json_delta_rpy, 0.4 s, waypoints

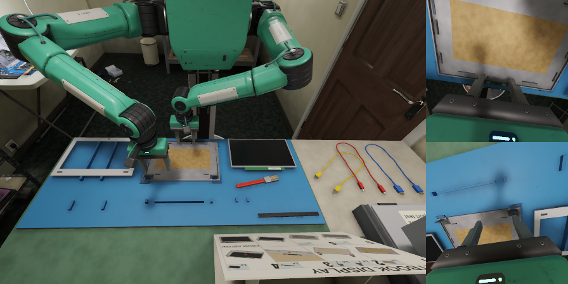R 583 -224 97, 1 7 -100, -10 -99 -7, 70. L 405 -121 39, 0 0 -100, -10 -99 0, 55. Base. Camera 989 -106 640, -68 12 -72, 13 99 5

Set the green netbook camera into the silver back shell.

{"left": {"position": {"x": -0.3, "y": -5.7, "z": -9.8}, "rotation": {"roll": 0.1, "pitch": 0.1, "yaw": 0.5}, "grip": 0.41}}
